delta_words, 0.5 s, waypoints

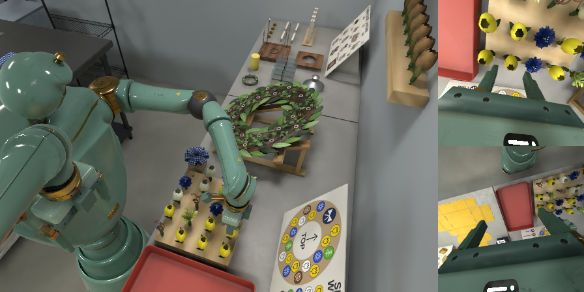R -273 539 285, 0 100 0, 35 0 94, 110. L 34 840 432, -5 100 3, 34 -1 94, 54. Base. Camera 971, -1 75 67, 100 1 0

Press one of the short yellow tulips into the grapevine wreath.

R right 0 L left 1 down 13 tipaway 0 B500500500
